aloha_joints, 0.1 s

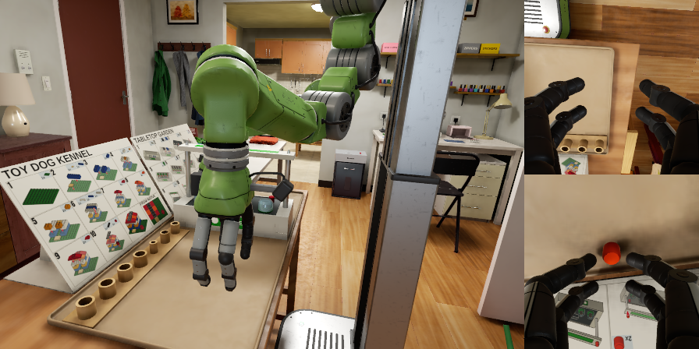R joints -8 5 30 44 154 77 86, 574 -146 35, 24 -4 -97, 14 99 0, 32, tips 18 -24 146, 18 24 146, -18 24 147, -18 -24 147. L joints 69 -19 61 65 52 -137 -105, 223 559 197, 0 0 -100, -4 100 0, 60, tips 18 38 146, 18 -38 146, -18 -38 146, -18 38 146. Torso joints 829. Base. Camera 87 928 453, 22 -93 -29, -97 -24 3
[1.198, -0.324, 1.058, 1.134, 0.900, -2.384, -1.831, 0.48, 0.018, 0.038, 0.146, 0.018, -0.038, 0.146, -0.018, -0.038, 0.146, -0.018, 0.038, 0.146, -0.140, 0.094, 0.526, 0.763, 2.682, 1.350, 1.493, 0.26, 0.018, -0.024, 0.146, 0.018, 0.024, 0.146, -0.018, 0.024, 0.147, -0.018, -0.024, 0.147, 0.829, 0.000, 0.000, 0.000]

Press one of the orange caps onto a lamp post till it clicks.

[1.199, -0.324, 1.058, 1.135, 0.900, -2.384, -1.832, 0.48, 0.018, 0.038, 0.146, 0.018, -0.038, 0.146, -0.018, -0.039, 0.146, -0.018, 0.039, 0.146, -0.140, 0.103, 0.509, 0.754, 2.689, 1.327, 1.503, 0.26, 0.018, -0.024, 0.146, 0.018, 0.025, 0.146, -0.018, 0.024, 0.147, -0.018, -0.025, 0.146, 0.829, 0.000, 0.000, 0.000]
